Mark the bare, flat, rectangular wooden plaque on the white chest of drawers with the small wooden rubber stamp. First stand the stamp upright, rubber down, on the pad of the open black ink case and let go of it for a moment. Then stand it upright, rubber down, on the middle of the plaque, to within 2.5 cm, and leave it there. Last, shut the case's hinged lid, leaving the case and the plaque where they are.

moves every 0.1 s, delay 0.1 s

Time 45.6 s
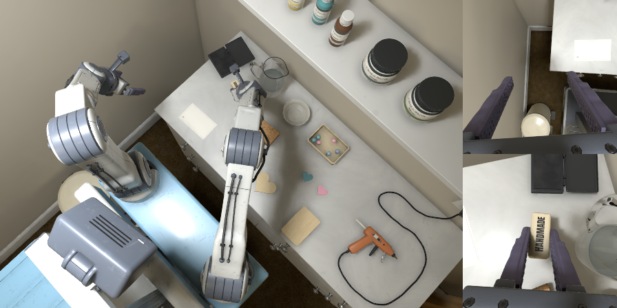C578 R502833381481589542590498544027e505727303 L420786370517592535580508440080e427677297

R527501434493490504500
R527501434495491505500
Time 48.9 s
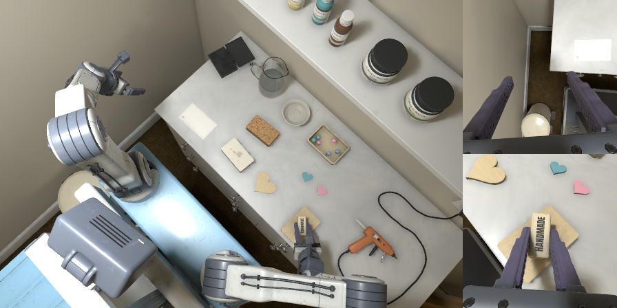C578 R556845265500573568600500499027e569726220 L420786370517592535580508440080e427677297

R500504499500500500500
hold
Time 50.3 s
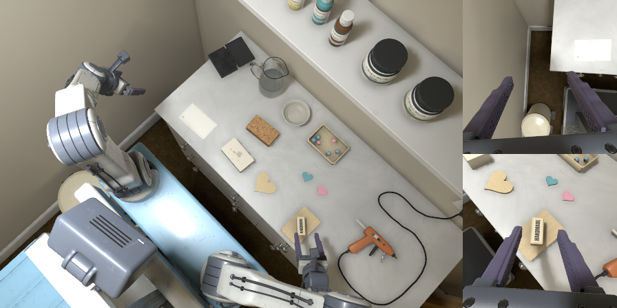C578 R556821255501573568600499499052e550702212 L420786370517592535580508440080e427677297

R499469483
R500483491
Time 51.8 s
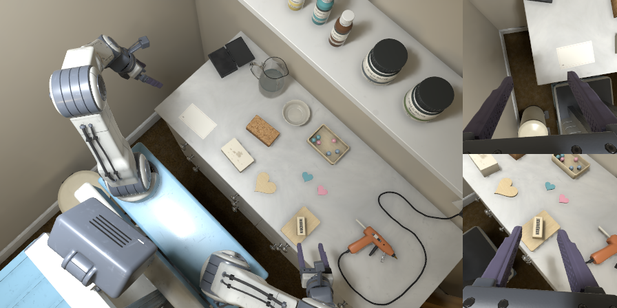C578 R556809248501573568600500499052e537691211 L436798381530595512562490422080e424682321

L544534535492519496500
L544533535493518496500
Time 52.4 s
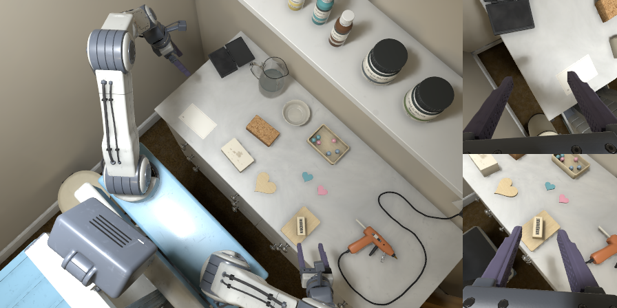C578 R556809248501573568600500499052e537691211 L459815399536593488533476409080e432702353

L543533537500515497500
L543533538502514498500
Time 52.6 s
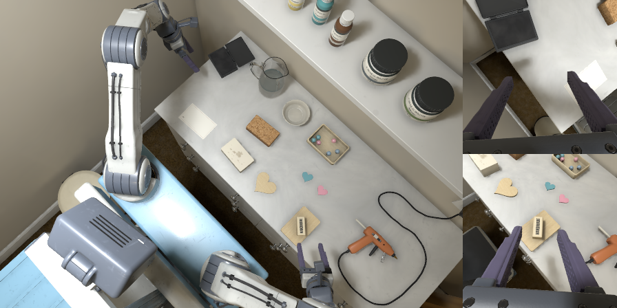C578 R556809248501573568600500499052e537691211 L466821405536592484524474406080e436711360

L543534539503514498500
L542534539505513498500
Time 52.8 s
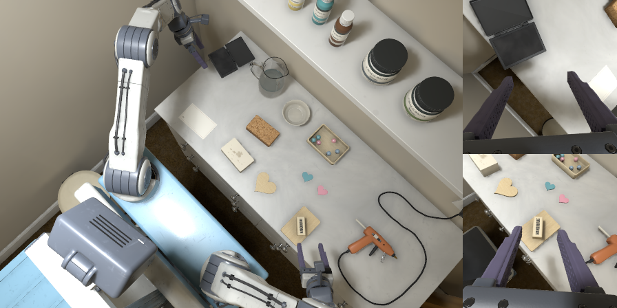C578 R556809248501573568600500499052e537691211 L474827412535592481515475405080e440721365

L541533539507512497500
L539530537508511497500
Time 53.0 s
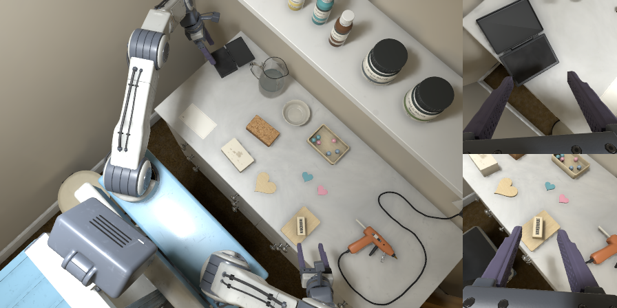C578 R556809248501573568600500499052e537691211 L482833418534592480507477403080e445732370

L532525531508509498500
L524518523507506498500
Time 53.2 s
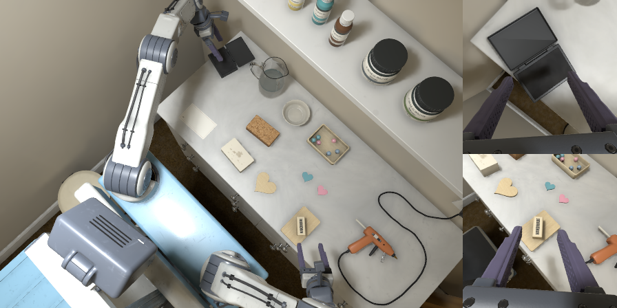C578 R556809248501573568600500499052e537691211 L488839425535592482500481402080e449744372

L513510514505503499500
L506504507503501499500
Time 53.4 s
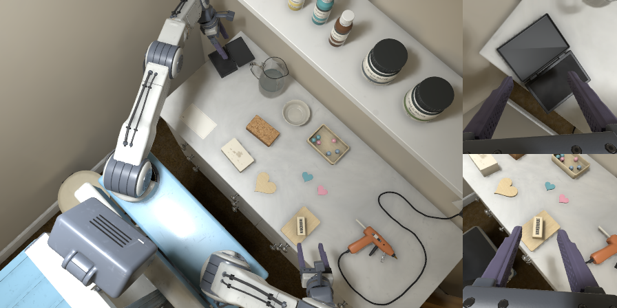C578 R556809248501573568600500499052e537691211 L492842428535592484497485401080e451754373

hold
hold
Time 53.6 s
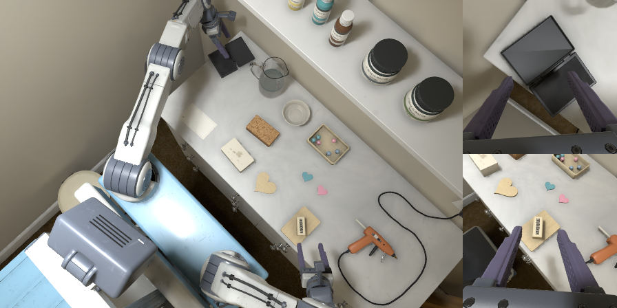C578 R556809248501573568600500499052e537691211 L493842429535593486496486401080e452757373

hold
hold
hold
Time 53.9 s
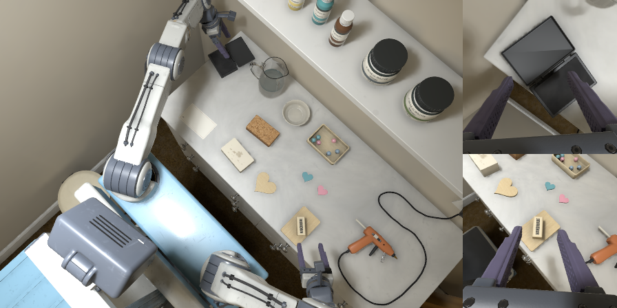C578 R556809248501573568600500499052e537691211 L493842429535592486496486401080e452756373

L500499501
hold
hold
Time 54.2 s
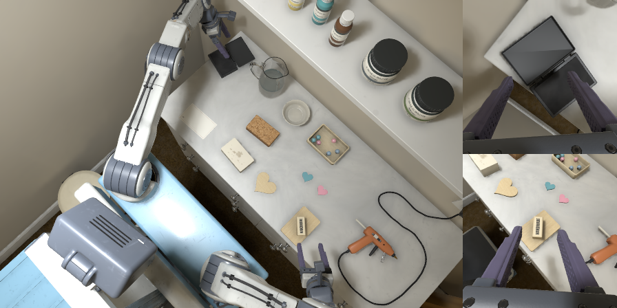C578 R556809248501573568600500499052e537691211 L493842429535592486496486401080e452756373

hold
L499508500
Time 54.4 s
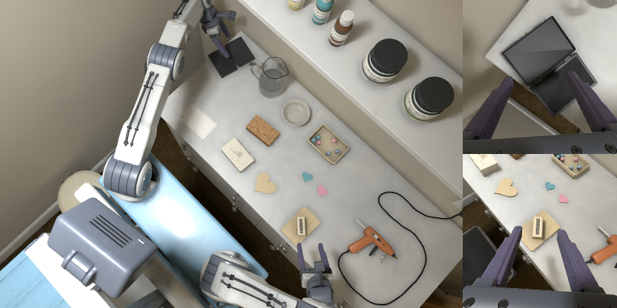C578 R556809248501573568600500499052e537691211 L493842429535592486496486401080e452757373

L499515500500501500500
L499521499
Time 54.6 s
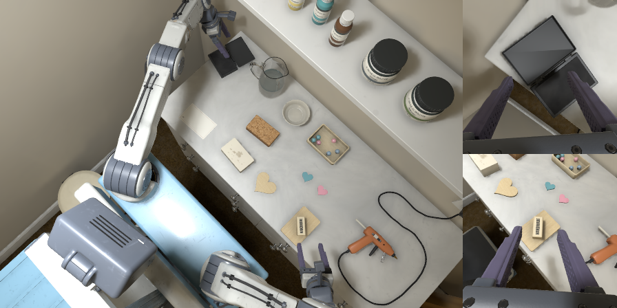C578 R556809248501573568600500499052e537691211 L493843429535592486496486401080e452757373

L500520499
L501519498
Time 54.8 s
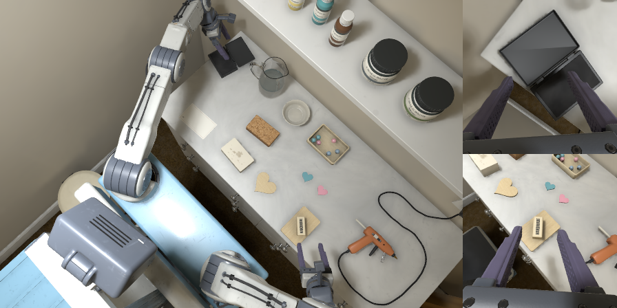C578 R556809248501573568600500499052e537691211 L493847429535592485495486401080e452761373

L501516498
L501510499
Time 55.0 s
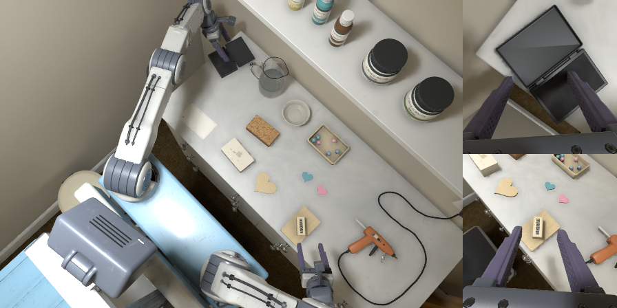C578 R556809248501573568600500499052e537691211 L493850429535592486495486401080e452764373

L500509498500500500488
hold
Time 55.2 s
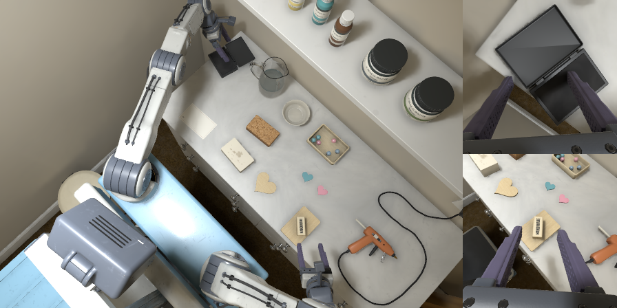C578 R556809248501573568600500499052e537691211 L493850429536592485495486401076e451765373

hold
hold
L500509500
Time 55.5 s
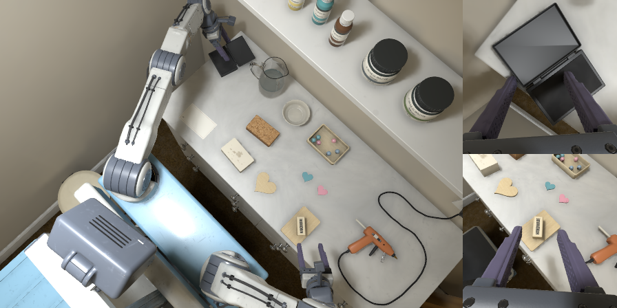C578 R556809248501573568600500499052e537691211 L493850429536592485495485401070e451765373

L501508500504501499500
L501507500507500497500
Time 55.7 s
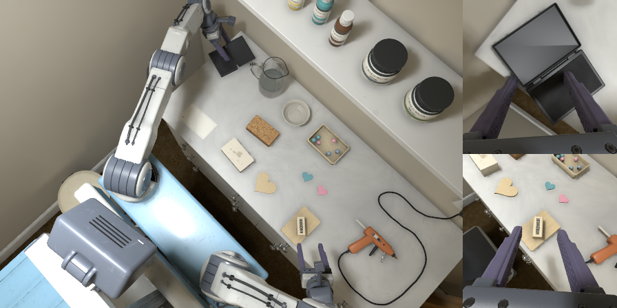C578 R556809248501573568600500499052e537692211 L493850429536592485495485401070e451766373

L501505500512500493500
L500504499515498491494
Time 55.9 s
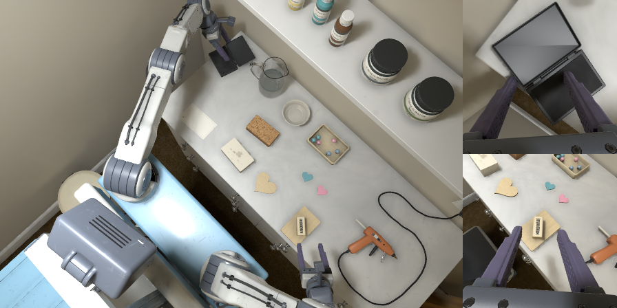C578 R556809248501573568600500499052e537691211 L493850429537592487495488401070e451762373

L498503498516497490500
L496503497517495490492
